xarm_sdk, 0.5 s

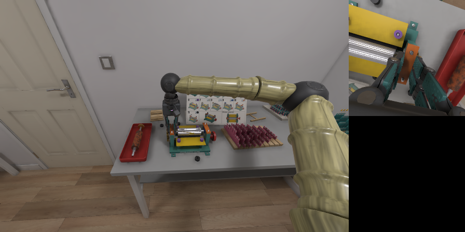R 622 -9 125, 0 0 -100, -1 100 0, 21. Base. Camera 139 -4 511, 83 -3 -55, -4 -100 0
arm.set_servo_cartesian([621.7, -8.8, 124.5, -179.9, 0.0, -179.5])
arm.set_gripper_position(162)
base.move(0.0, 0.0, 0.0)

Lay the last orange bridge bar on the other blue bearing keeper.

arm.set_servo_cartesian([621.9, -9.0, 122.2, -179.9, -0.1, -179.2])
arm.set_gripper_position(262)
